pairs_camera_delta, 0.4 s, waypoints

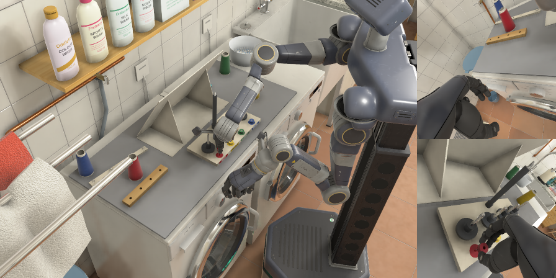R 45 35 1628, 0 72 70, 1 -70 72, 12, tips 14 32 124, 24 60 125, 6 59 125, -10 43 56, -22 42 51. L 105 180 1420, 0 71 70, 98 -12 12, 51, tips 15 -14 124, 24 -80 125, 7 -80 125, -10 -40 66, -21 -39 60. Base. Camera 1229, 0 -72 -70

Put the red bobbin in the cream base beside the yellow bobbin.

R: position x=-1 y=-1 z=+2 rotation rx=+0.1 ry=-0.2 rz=-0.2 grip=-12 thumb thumb_x=+2 thumb_y=+11 thumb_z=-4 index index_x=-1 index_y=-7 index_z=-2 middle middle_x=+0 middle_y=-5 middle_z=-2 ring ring_x=+1 ring_y=-1 ring_z=+1 little little_x=+1 little_y=-1 little_z=+1 | L: position x=+0 y=-1 z=+0 rotation rx=-0.1 ry=-0.2 rz=-0.1 grip=-1 thumb thumb_x=+0 thumb_y=+0 thumb_z=+0 index index_x=+0 index_y=+0 index_z=+0 middle middle_x=+0 middle_y=+0 middle_z=+0 ring ring_x=+0 ring_y=+0 ring_z=-1 little little_x=+1 little_y=+0 little_z=+0 | base forward=+0 left=+0 turn_left=+0.0
